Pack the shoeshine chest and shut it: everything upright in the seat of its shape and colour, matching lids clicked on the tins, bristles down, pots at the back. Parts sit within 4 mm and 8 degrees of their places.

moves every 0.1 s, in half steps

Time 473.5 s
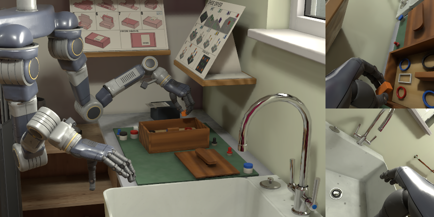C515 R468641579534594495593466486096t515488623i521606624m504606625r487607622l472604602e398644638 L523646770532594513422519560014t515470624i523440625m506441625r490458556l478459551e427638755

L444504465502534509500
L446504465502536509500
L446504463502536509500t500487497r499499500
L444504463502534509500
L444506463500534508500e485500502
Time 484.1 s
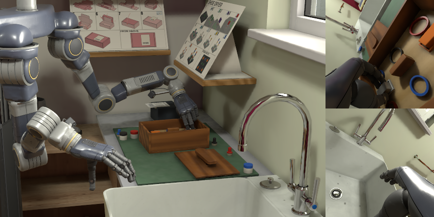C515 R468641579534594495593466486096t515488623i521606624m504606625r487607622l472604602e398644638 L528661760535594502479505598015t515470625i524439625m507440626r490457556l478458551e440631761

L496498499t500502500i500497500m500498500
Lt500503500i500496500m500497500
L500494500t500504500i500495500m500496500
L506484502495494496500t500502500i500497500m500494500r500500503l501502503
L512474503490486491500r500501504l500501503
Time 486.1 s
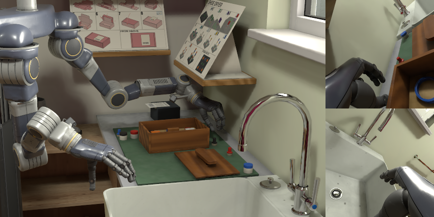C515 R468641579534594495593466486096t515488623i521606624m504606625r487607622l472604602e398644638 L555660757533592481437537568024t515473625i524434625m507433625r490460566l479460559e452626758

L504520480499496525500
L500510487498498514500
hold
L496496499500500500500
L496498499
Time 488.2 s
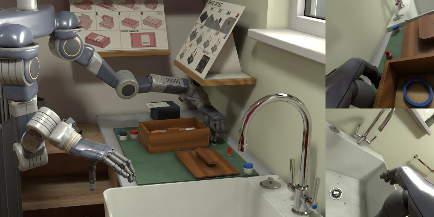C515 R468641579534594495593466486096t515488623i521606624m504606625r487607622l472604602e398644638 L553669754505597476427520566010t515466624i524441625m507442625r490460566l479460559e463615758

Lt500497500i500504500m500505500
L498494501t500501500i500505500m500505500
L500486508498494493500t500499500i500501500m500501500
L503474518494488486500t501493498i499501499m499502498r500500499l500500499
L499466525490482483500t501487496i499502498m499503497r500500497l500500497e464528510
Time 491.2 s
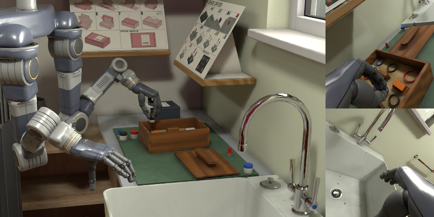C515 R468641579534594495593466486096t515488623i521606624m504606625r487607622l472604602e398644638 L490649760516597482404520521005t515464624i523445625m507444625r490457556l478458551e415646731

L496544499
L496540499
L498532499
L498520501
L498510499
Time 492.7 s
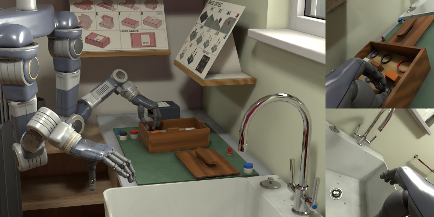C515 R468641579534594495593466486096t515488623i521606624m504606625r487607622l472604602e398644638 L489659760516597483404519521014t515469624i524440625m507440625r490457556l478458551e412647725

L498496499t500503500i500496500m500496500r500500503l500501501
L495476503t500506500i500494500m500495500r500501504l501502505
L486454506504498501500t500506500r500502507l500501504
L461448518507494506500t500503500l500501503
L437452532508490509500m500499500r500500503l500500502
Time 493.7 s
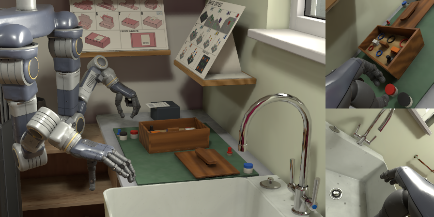C515 R468641579534594495593466486096t515488623i521606624m504606625r487607622l472604602e398644638 L463652775505600496401505511025t515473624i524433625m507434625r490459565l478460558e413647726

L447552526505492510500
L466548515505496506500l501501501
L483538508503498503500
L493522502
hold
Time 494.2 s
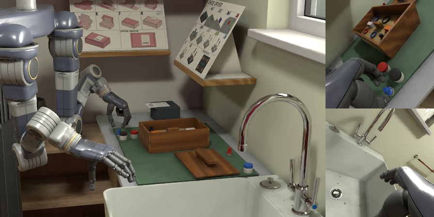C515 R468641579534594495593466486096t515488623i521606624m504606625r487607622l472604602e398644638 L455663779500600500400500507025t515473624i524433625m507434625r490460566l479461560e412647720

L500500500
hold
hold
hold
L498510499t500496500i500504500m500505500
L500522500
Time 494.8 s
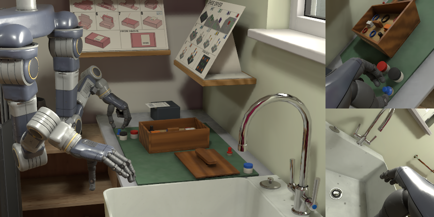C515 R468641579534594495593466486096t515488623i521606624m504606625r487607622l472604602e398644638 L455665779500600500400500507021t515471624i524435625m507436625r490460566l479461560e412647719

L500524500i500505500m500505500
L498518499t500497500i500505500m500505500
L496512499t500497500i500505500m500505500
Li500505500m500505500
L498500501t499497500i500505500m500506500
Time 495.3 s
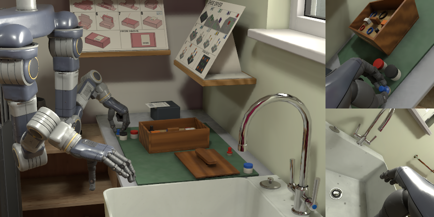C515 R468641579534594495593466486096t515488623i521606624m504606625r487607622l472604602e398644638 L455669779500600500400500507009t516467624i524443625m507444626r490460566l479461560e412646717

Lt499497500i500505500m500506500
Lt500501501i500505500m500501500
L500496500t500498499i500501499m499502498
L501474498t501492498i499502499m499504498r500499499l500500499
L507448498t501489497i499502499m499505498r500500497l500500497
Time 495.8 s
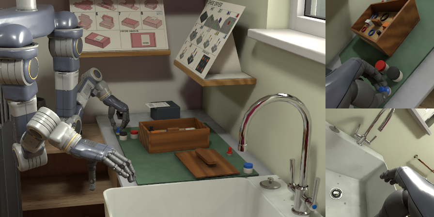C515 R468641579534594495593466486096t515488623i521606624m504606625r487607622l472604602e398644638 L455665779500600500400500506005t515466624i524445626m506447625r490460565l479461559e412646718

L527428493l501500497
L550420487i499506498m500505498r500500497
L570432481r500500497l501499497
L586448477r500500497
L595464475t500491497r500500497l500500498
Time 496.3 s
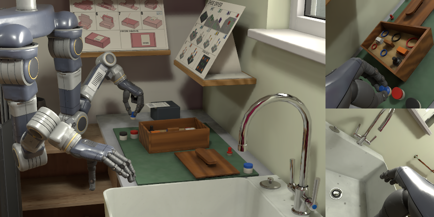C515 R468641579534594495593466486096t515488623i521606624m504606625r487607622l472604602e398644638 L474647774500600500400500507004t516465624i524445626m506448625r491460560l479460555e415646731

L598474477t500490497i498506498r500500497l500500498
L601484475i498507497l500500498
L599492475t500489496m500505497r499499498l500499498
L592498477t500488496i498508497e530488534
L583504478l500499499
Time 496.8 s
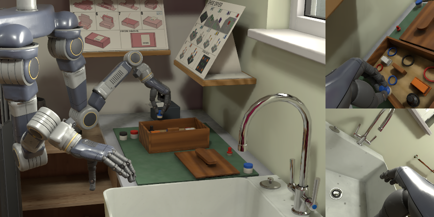C515 R468641579534594495593466486096t515488623i521606624m504606625r487607622l472604602e398644638 L501645767499600500400499507003t515465624i524446626m506447625r490459557l479460552e424643743

L563510485r500499499l500499499
L541510489
L518506495
L502502499r500498499
hold
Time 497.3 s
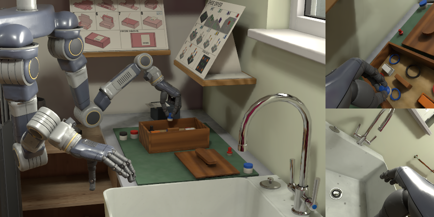C515 R468641579534594495593466486096t515488623i521606624m504606625r487607622l472604602e398644638 L509647765500600500400500507003t515465624i524446626m506447625r490458556l478459551e428642745

hold
L498518499501500498500
L500538500499500498500
L500544500499500498500
L498540501
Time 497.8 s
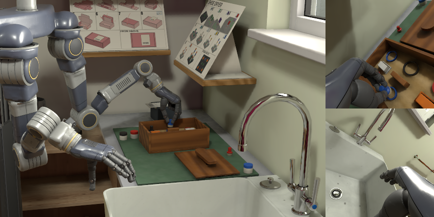C515 R468641579534594495593466486096t515488623i521606624m504606625r487607622l472604602e398644638 L509655765501600499400501507003t515465624i524446626m506447625r490457556l478459551e425643741

L496530501
L496520499
L498508499
L498502499
hold
hold
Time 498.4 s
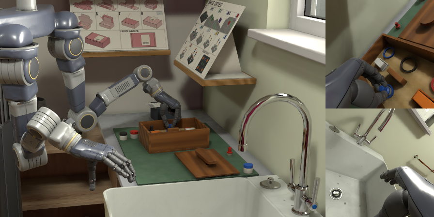C515 R468641579534594495593466486096t515488623i521606624m504606625r487607622l472604602e398644638 L509659766501600499400502507003t515465624i524446626m506447625r490457556l478459551e423644739

L499500498t500491498i498506498m500504499
L499502498t500497499i499502499m500501499
Lt500501500i500499500m500499500
L498500499t500502500i500498500m500497500
L498498499t500503500i500497500m500496500
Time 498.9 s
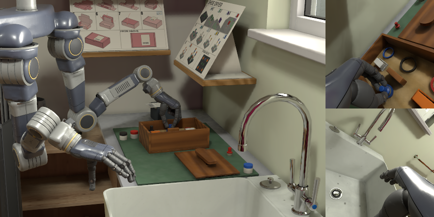C515 R468641579534594495593466486096t515488623i521606624m504606625r487607622l472604602e398644638 L509659765501600499400501507008t515467624i524444626m506446625r490457556l478459551e423644739

L498492499t500504500i500496500m500495500
L502472492501494498500t500508500i500489500m500488500r500502504l500500503
L510454480501486496500t500505500i500491500m500490500r500501503l500501503
L524450459500476494500t500502500r500502507l501502506
L543456440500470492500
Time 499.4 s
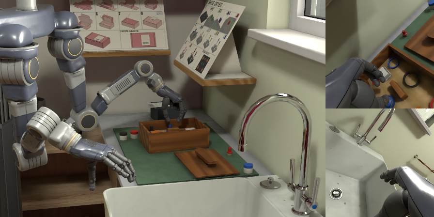C515 R468641579534594495593466486096t515488623i521606624m504606625r487607622l472604602e398644638 L513650759505600500400505493025t515474624i524433626m507434625r490459562l479460556e425644739

L559470432502466492500r500500504l500500503
L571486429502464492500r500500502l500500502
L578500431503466490500r500500502l500500502
L581508436503468490500e551484504
L584516441502470492500
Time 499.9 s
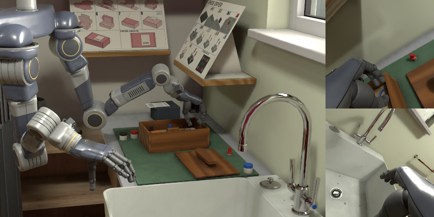C515 R468641579534594495593466486096t515488623i521606624m504606625r487607622l472604602e398644638 L535649740511599505408512463025t515473624i524433626m507433625r490459565l479461559e436641739

L584522447502472492500
L585530450502472492500
L584536454502474492500
L578536460504476493500
L568536468504476495500
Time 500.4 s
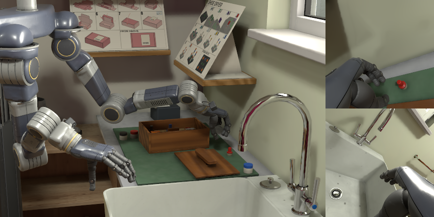C515 R468641579534594495593466486096t515488623i521606624m504606625r487607622l472604602e398644639 L558658728515598512421519442025t515473624i524433626m507433625r490459565l479461559e455633734

L550532477501480496500
L533524487501486496500
L514512496
L502504499
hold
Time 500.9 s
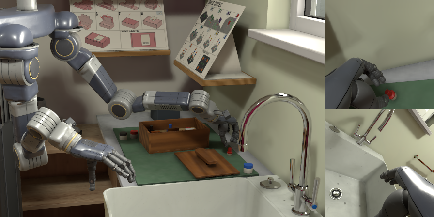C515 R468641579534594495593466486096t515488623i521606624m504606625r487607622l472604602e398644639 L565662725516598514426521436025t515473624i524433626m507433625r490459565l479461559e463627729

hold
L498498501
hold
hold
L497500503
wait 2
L498498499
hold
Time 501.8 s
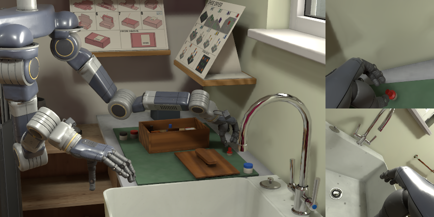C515 R468641579534594495593466486096t515488623i521606624m504606625r487607622l472604602e398644639 L565663725516598514426521436025t515473624i524433626m507433625r490459565l479461559e463627729

L498506499t500495500i500506500m500505500
L500518500
L500526500t500495500i500506500m500505500
L498524501t500496500i500506500m500505500
L498518501t500496500i500506500m500505500
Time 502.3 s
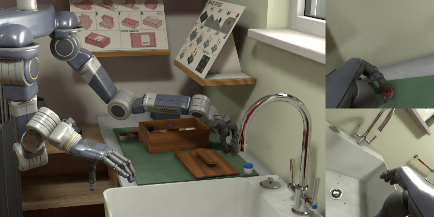C515 R468641579534594495593466486096t515488623i521606624m504606625r487607622l472604602e398644639 L565668725516598514426521436013t515468624i524440626m507439625r490459565l479461559e462628729

L498508499t500496500i500507499m500505500
L498502499t500496500i500507499m500505500
Lt500501500i500501500m500505500
Lt500495498i499502499m500501499
Lt501490496i498504498m499503497r500500498l500500498
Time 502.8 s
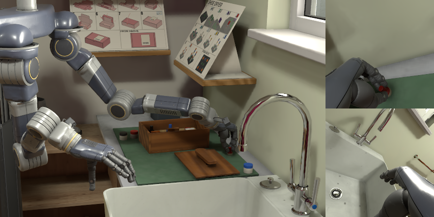C515 R468641579534594495593466486096t515488623i521606624m504606625r487607622l472604602e398644639 L565669725516598514426521436006t515466625i524445626m507445626r490459565l479461559e462628728

L493486502t501489497m499502498r500500497l501500497
L484462504
L466442509t501492498m500503499r500500497l501499497
L441434518i499505498m500504498r500500497e466524523
L421436527t501492497l500500498e453530526
